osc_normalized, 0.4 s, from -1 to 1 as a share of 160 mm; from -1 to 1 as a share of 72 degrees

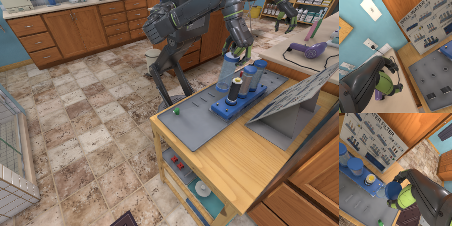R 559 -276 1093, -22 -3 -97, 97 11 -23, 51, tips 15 12 124, 24 78 125, 6 77 125, -10 41 57, -21 41 53. L 496 321 1048, 4 0 -100, -100 0 -4, 41, tips 15 -19 124, 23 -74 126, 6 -75 126, -10 -40 66, -22 -39 60. Base. Camera 863 -825 1379, -57 43 -70, 63 77 -3

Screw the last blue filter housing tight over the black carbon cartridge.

[0.049, 0.420, 0.201, -0.007, -0.002, 0.127, 0.26, 0.000, 0.000, 0.000, 0.000, 0.000, 0.000, 0.000, 0.000, 0.000, -0.006, 0.005, -0.004, -0.003, 0.007, -0.006, -0.001, 0.002, 0.000, 0.000, 0.000, 0.000, 0.15, 0.000, 0.000, 0.000, 0.000, 0.000, 0.000, 0.000, 0.000, 0.000, 0.000, 0.000, 0.000, 0.000, 0.000, 0.000, 0.000, 0.000, 0.000]
